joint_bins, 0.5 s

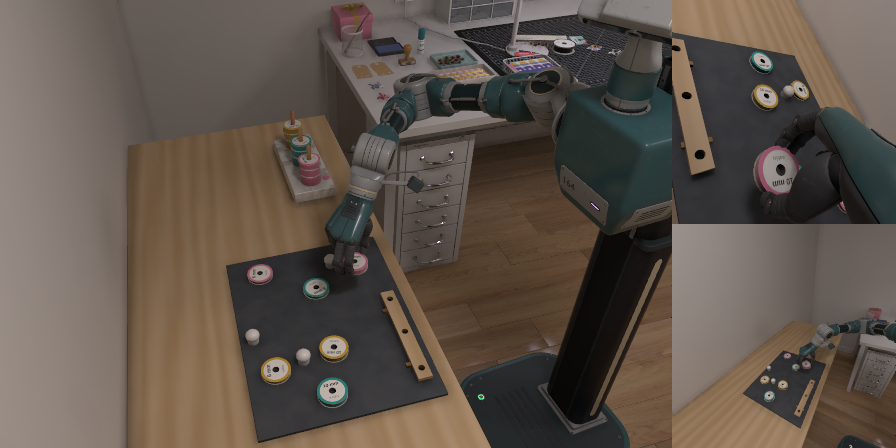R joints 55 59 -59 117 65 -61 16, 506 -131 99, 1 1 -100, 78 62 1, 49, tips 15 13 125, 24 77 125, 6 78 126, -10 42 57, -22 42 51. Torso joints 657. Base. Camera 825 700 948, -25 -72 -64, -94 34 -3

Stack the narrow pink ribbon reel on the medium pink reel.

122 173 144 133 144 135 136 90 128 128 128 128 128 128 128 128 128 128 129 127 128 128 128 128 128 128 128
